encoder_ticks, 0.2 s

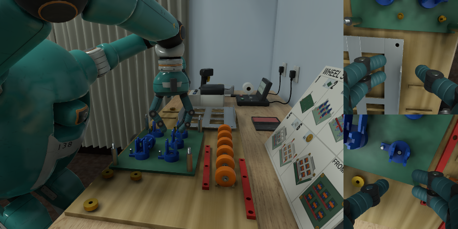R joints 141 49 -94 103 112 -78 58, 464 -23 881, -1 -1 -100, 93 37 -1, 28, tips 0 -24 145, 12 22 146, -12 22 146. L joints 128 96 -81 127 -71 90 -120, 412 273 908, 2 0 -100, -100 -1 -2, 36, tips 0 27 145, 12 -26 147, -12 -26 146. Torso joints 333. Base. Camera 594 -569 1083, -22 93 -29, 97 22 -4
3651,2607,973,3223,3323,1156,2705,28,0,-24,145,12,22,146,-12,22,146,3509,3143,1128,3493,1242,3073,682,36,0,27,145,12,-26,147,-12,-26,146,333,0,0,2048

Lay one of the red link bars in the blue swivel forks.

3618,2633,980,3195,3295,1146,2405,22,0,-21,145,12,20,146,-12,20,146,3506,3100,1124,3469,1232,3067,698,28,0,23,145,12,-22,147,-12,-23,146,333,0,0,2048
